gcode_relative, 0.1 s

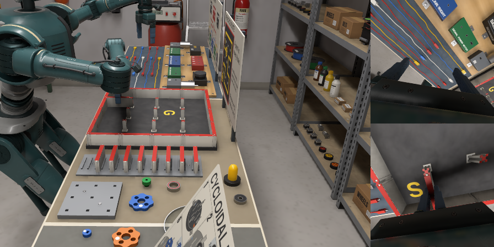R 309 26 892, 0 0 -100, 0 -100 0, 11. L 386 438 1037, 0 0 -100, 57 -82 0, 110. Base. Camera 532 -1289 1448, 3 89 -45, 100 -2 3

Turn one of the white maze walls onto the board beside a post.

T1 G91 G1 X0.1 Y-0.1 Z-0.3 A0.0 B0.0 C0.0 S29.0
